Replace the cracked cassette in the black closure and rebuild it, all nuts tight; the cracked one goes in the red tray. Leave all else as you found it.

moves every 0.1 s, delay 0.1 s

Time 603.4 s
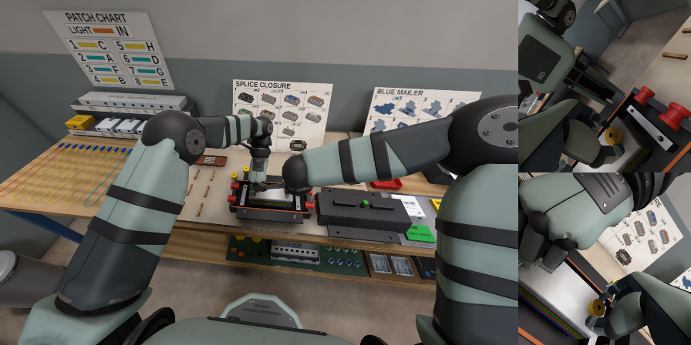C550 R523622333500600500519500598014t513521604i513558605m505536562r492534555e563532286 L495622336500600500509500600015t513480604i513441605m506463562r492466556e466546303 E506549

Rt500504500i500494500 Lt499497500i500504500
R500500499500499500500t500504500i500496500 L500499499500499500500t499497500
R500500499500497500500t500501499i500497499 L499499498500497500500t500497500i500503500
R500500498500494500500t500506498i501493497m500500499r500500499 L499499498500493500500t500499500i500501500
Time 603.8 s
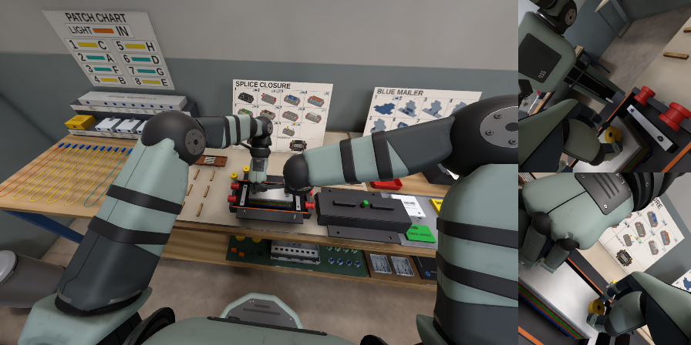C550 R523622334500600500518500598011t513523605i512556606m505536562r492534555e563532286 L495622336500600500508500600012t513478604i513444605m506463562r492466556e466546303 E506549

R500500499500480500500t501511497i502488496m500500497r500500497 L500499499500481500500t501494499i501505499m500500499r500500499
R499500498499465500500t501512497i502487496 L500499499500468500500t501489497i501510497m500500497r500500497
R500499498499455501500m500500497e558518490 L499499499500458500500t502488497i502511497
R500500498499450501500m500500497r500500498 L499499499500454500500t502488497i502512497m500500497
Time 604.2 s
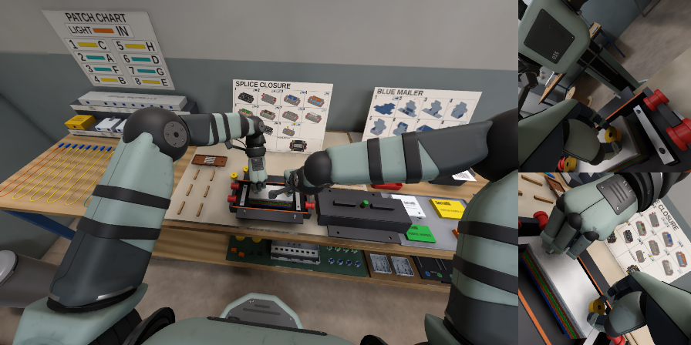C550 R523622333501600499483501599009t513524604i513555605m505537560r492534553e573533284 L495623336500600500475500597010t512477604i513445605m506463560r492466554e459545304 E506549

R499500498500448501500t500511497r500500498 L499498499500453500500t502488497m500500497r500500498
R499499498501448500500m500500497r500500498 L499498499500452500500r500500498e450498496
R499500499500448500500 L498498499500452499500m500500497r500500498
R499500499500448500500m500500497r500500498 L498498499501453499500
